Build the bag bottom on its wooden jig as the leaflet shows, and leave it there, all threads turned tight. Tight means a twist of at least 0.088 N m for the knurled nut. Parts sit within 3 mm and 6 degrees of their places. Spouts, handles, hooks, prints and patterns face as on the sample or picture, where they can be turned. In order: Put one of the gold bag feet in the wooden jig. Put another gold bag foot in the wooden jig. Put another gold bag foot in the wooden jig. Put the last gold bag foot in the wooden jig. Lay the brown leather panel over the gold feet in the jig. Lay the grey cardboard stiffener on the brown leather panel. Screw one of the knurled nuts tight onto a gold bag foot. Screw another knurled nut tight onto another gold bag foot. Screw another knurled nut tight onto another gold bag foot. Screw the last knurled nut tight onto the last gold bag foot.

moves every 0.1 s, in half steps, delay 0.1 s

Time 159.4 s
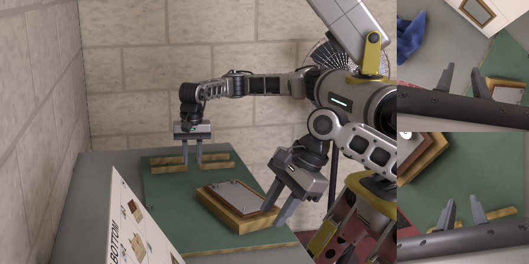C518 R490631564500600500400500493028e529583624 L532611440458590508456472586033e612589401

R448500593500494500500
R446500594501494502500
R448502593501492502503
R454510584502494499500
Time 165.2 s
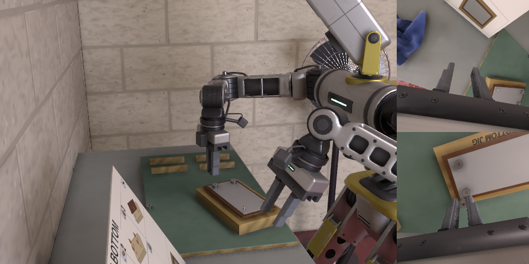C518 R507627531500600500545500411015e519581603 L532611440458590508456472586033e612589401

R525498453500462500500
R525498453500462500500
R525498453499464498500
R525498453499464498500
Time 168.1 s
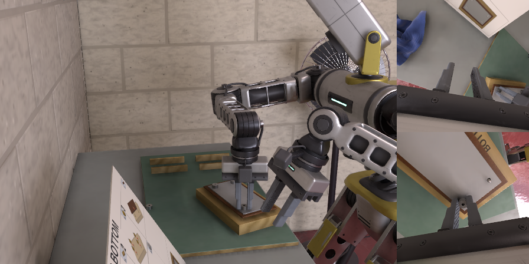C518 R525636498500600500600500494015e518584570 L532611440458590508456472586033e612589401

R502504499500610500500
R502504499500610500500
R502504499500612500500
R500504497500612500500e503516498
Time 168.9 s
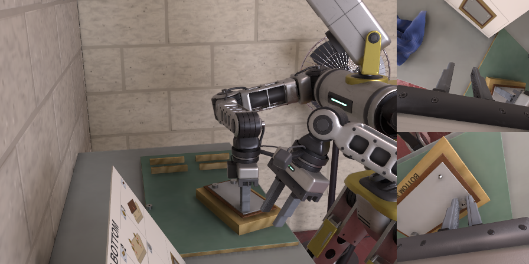C518 R525636497500600500492500400015e519588569 L532611440458590508456472586033e612589401

R499502498500612500500e505520497
R497502500500610500500
R497502500500610500500
R497502500500612500500e498494501
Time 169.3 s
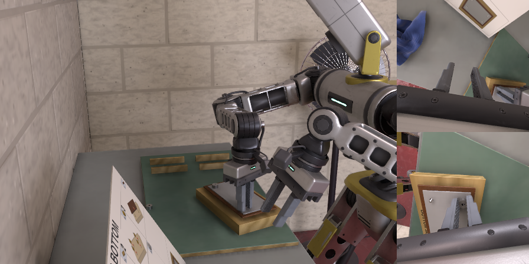C518 R525636497500600500420500439015e519591568 L532611440458590508456472586033e612589401

R498502501501610502500
R498502501501610502500
R498502501500610500500
R498502501500610500500e498494501
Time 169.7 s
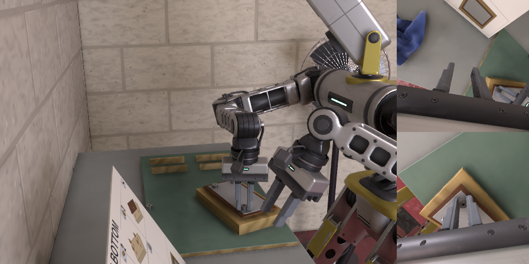C518 R525636497500600500402500519015e519592568 L532611440458590508456472586033e612589401

R498502501502610499500
R500502503502610499500
R500502503500610500500
R500502503500610500500e498496504
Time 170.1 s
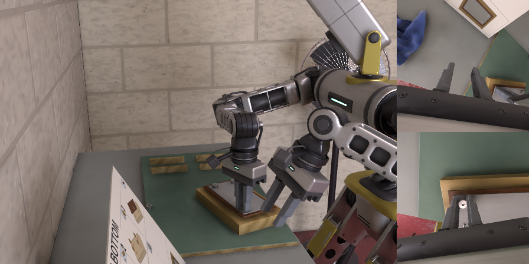C518 R524636497501600500448500585015e520592568 L532611440458590508456472586033e612589401

R501502502500612500500e496488505
R501502502502612499500
R501502502502610499500
R501502502500610500500
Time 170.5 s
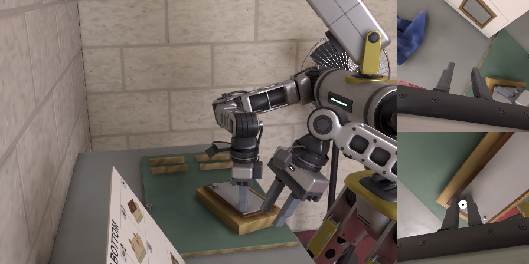C518 R524636497500600500529500596015e519591569 L532611440458590508456472586033e612589401

R501502502500610500500
R501502502500602500500
R500502500500564500500
R500502500
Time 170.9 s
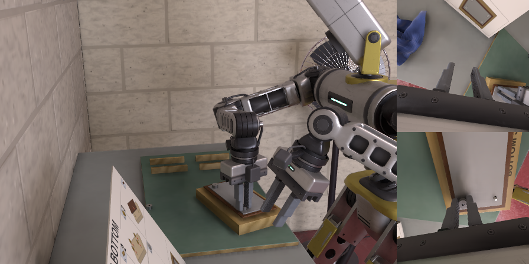C518 R524636498500600500589500546015e520595569 L532611440458590508456472586033e612589401

R500502500500504500500
hold
hold
R500502500500498500510
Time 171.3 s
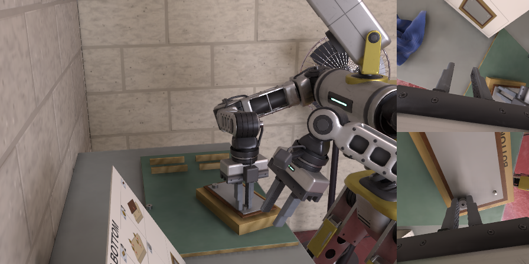C518 R525636498500600500593500536015e520595569 L532611440458590508456472586033e612589401

hold
R500500500500492500500
R500498500500454500500
R500500497500412500500
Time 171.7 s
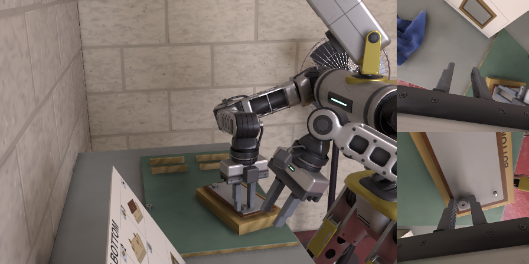C518 R525636498500600500592500538025e520595569 L532611440458590508456472586033e612589401

R500500497500392500500
R500500497500390500500
R500500500499390498500
R500500500500390500500
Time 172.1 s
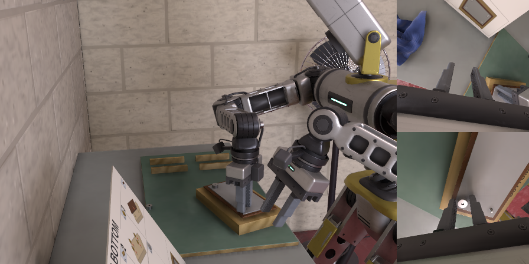C518 R525636497500600500543500590025e519592568 L532611440458590508456472586033e612589401

R500498500500390500500
R502500499500390500500
R500500500500390500500
R498500501500390500500
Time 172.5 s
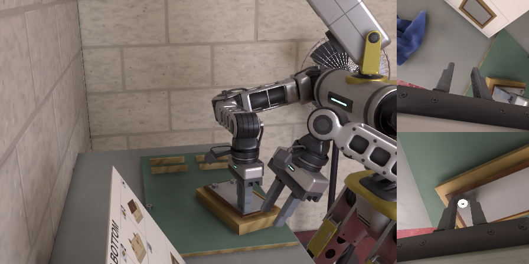C518 R525636497500600500462500592025e519588569 L532611440458590508456472586033e612589401

R500500500499390498500
R500500500499390498500
R500500500500390500500
R500500500500388500500
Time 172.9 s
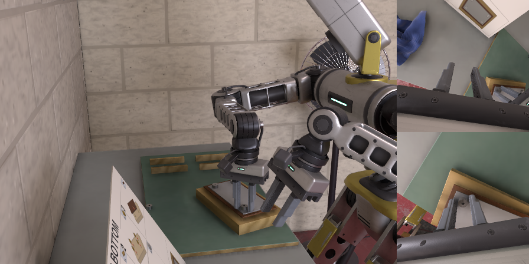C518 R525636497501600500410500543025e518586569 L532611440458590508456472586033e612589401

R500500500500388500500
R498500501500390500500
R500500500500390500500
R500500500499390498500
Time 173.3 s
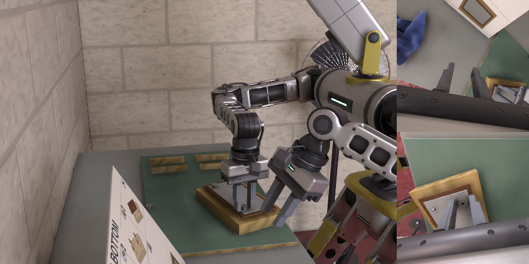C518 R525636497500600501408500462025e518583569 L532611440458590508456472586033e612589401

R500500500499390498500
R500500500500390500500
R500500500500390500500
R500500500500390500500
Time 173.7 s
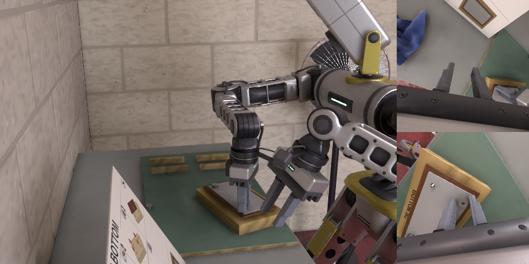C518 R525636497500600500476500403025e518582569 L532611440458590508456472586033e612589401

R500500500500390500500
R502500499500390500500
R500500500500390500500
R500500500500390500500
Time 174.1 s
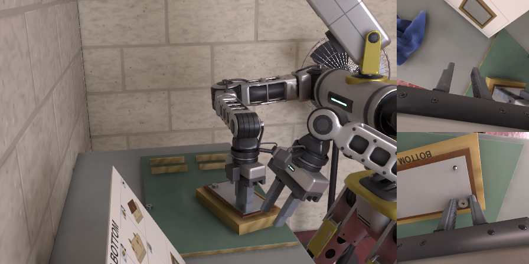C518 R525636497500600500556500417025e517580569 L532611440458590508456472586033e612589401

R500500500500390500500
R500500500500396500500
R500500500500436500500
R500500500500478500500
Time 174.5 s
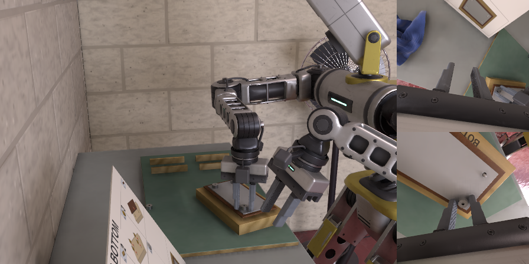C518 R525636497500600500597500475025e517579569 L532611440458590508456472586033e612589401

hold
R500500500500500500475
hold
hold
hold
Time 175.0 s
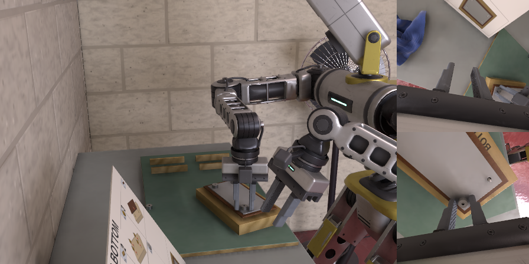C518 R525636497500600500600500494025e517579569 L532611440458590508456472586033e612589401

hold
hold
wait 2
R500500500500546500500
R500500500500592500500
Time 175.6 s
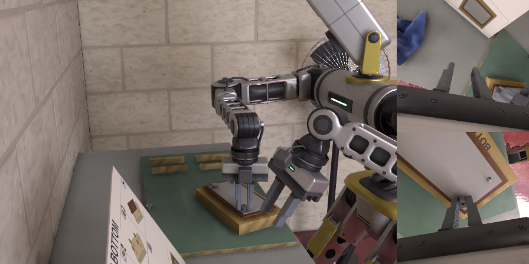C518 R525636497500600500599500489015e517579569 L532611440458590508456472586033e612589401

R500500500500608500500
R500500500500610500500
R499500498500612500500e501514502
R499500498500610500500
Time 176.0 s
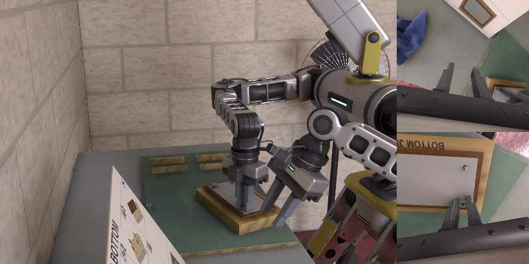C518 R525636497500600500560500420015e517580569 L532611440458590508456472586033e612589401

R500500500500610500500
R498500501500610500500
R498500501500610500500
R498500501500612500500
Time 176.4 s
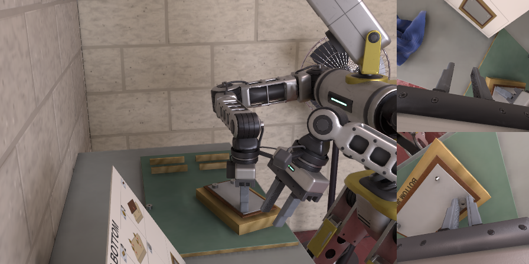C518 R525636497500600500481500402015e518582569 L532611440458590508456472586033e612589401

R498500501501612502500
R498500501501610502500
R500500500500610500500
R500500500500610500500
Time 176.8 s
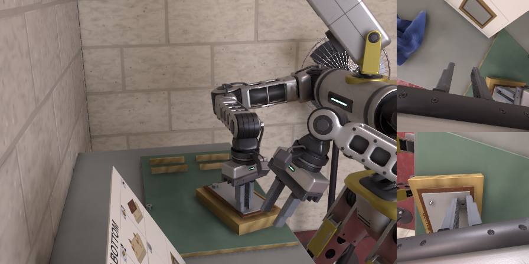C518 R525636497500600500420500440015e518584569 L532611440458590508456472586033e612589401

R500500500501610502500
R501500502501610502500
R501500502500610500500
R500500500499610498500
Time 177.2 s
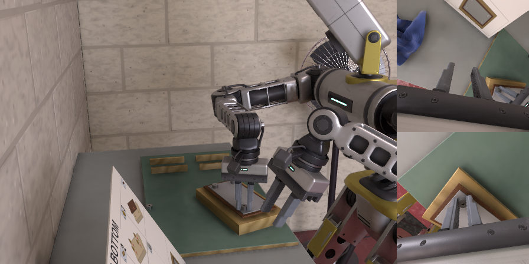C518 R525636497500600500404500529015e518585569 L532611440458590508456472586033e612589401

R500500500502610499500
R500500500502610499500
R500500500500610500500
R500500500500610500500
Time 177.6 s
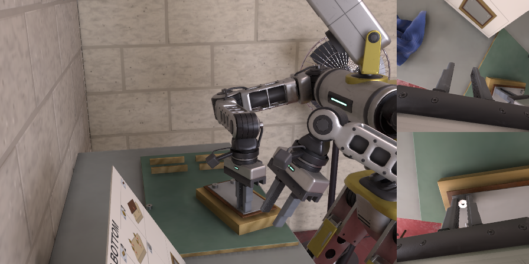C518 R525636497501600500457500590015e519588569 L532611440458590508456472586033e612589401

R500500500500610500500
R500500500500612500500e504520499
R500500500500612500500
R500500500502610499500
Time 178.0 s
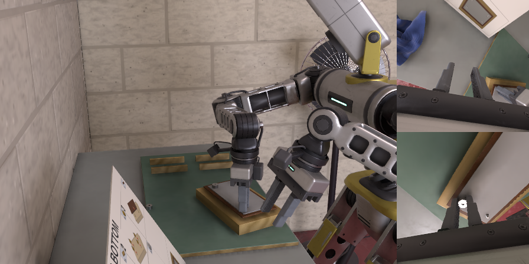C518 R525636497500600500538500592015e519591569 L532611440458590508456472586033e612589401

R500500500502610499500
R500500500500602500510
R500500500500564500500
hold
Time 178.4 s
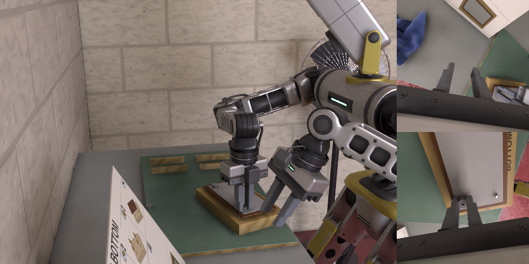C518 R525636497501600500592500540025e520594568 L532611440458590508456472586033e612589401

R502500499
R502500499500500500500
hold
hold
R500500500500452500500
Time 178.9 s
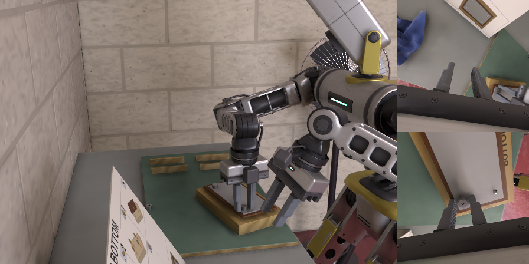C518 R525636497501600500593499536025e520595568 L532611440458590508456472586033e612589401

R500500500500406500500
R498500501500392500500
R500498500500390500500
R500500500498390501500
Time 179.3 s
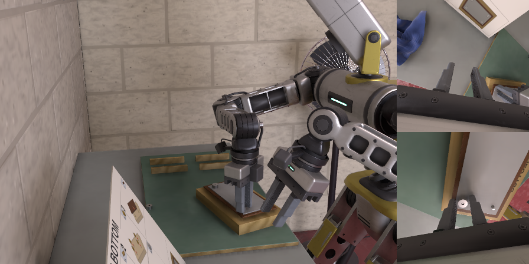C518 R525636497501600500552499586025e520592568 L532611440458590508456472586033e612589401

R500500500500390500500
R500500500500390500500
R500500500499390498500
R500500503500390500500
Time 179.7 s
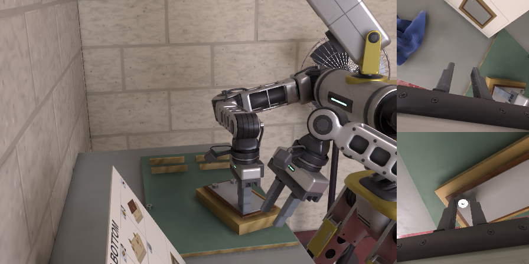C518 R525636497500600500471500596025e519589568 L532611440458590508456472586033e612589401

R498500501500390500500
R500500500500390500500
R500500500500390500500
R500500500500390500500
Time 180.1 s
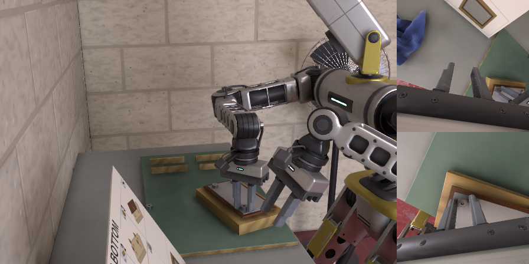C518 R525636497500600501410500543025e518586569 L532611440458590508456472586033e612589401

R500500500499390498500
R500500500499390498500
R500500500500390500500
R500500500500390500500
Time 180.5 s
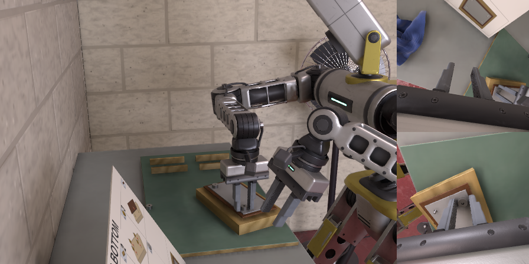C518 R525636497500600500407500462025e518584569 L532611440458590508456472586033e612589401

R502500499500388500500
R500500500500390500500
R500500500500390500500
R500500500500390500500
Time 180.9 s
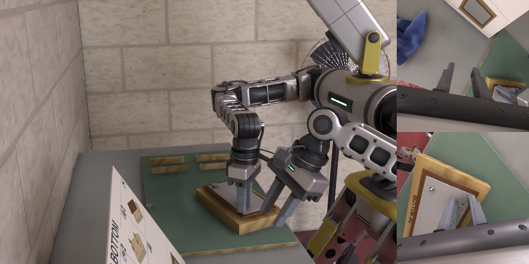C518 R525636497500600500466500406025e518582569 L532611440458590508456472586033e612589401

R500500500499390498500
R500500500499390498500
R500500500500390500500
R500500500500390500500
